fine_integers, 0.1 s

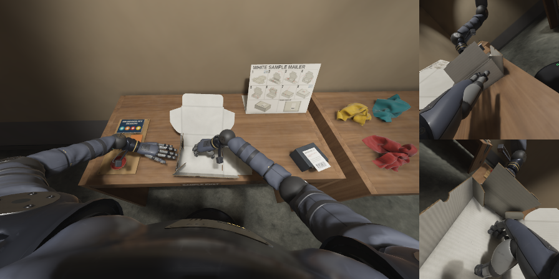R 454 87 17, 2 0 -100, 3 100 1, 75, tips 17 1 125, 21 91 125, 3 92 125, -12 91 121, -28 93 108. L 399 322 14, 4 -25 -97, -13 96 -26, 27, tips 56 -104 75, 27 -144 97, 5 -148 108, -18 -144 97, -40 -121 88. Base. Head 8 57. Camera 114 10 720, 54 8 -84, 14 -99 0
45358,8657,1680,410,31166,80,7474,1708,148,12456,2067,9070,12518,328,9174,12508,-1235,9120,12147,-2806,9314,10783,39919,32216,1401,-2051,30899,-4027,2708,5592,-10371,7464,2696,-14369,9669,521,-14788,10820,-1810,-14439,9705,-3964,-12118,8754,0,0,0,1406,10006

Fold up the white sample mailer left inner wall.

45007,7997,-433,198,31364,-452,7255,908,648,12456,2043,9025,12522,609,9704,12799,-1236,9166,12132,-2803,9321,10803,40179,31813,1287,-2014,30926,-4081,3046,5571,-10412,7479,2705,-14306,9714,421,-15688,9720,-1806,-14439,9703,-3966,-12331,8443,-2,0,-4,1413,10002
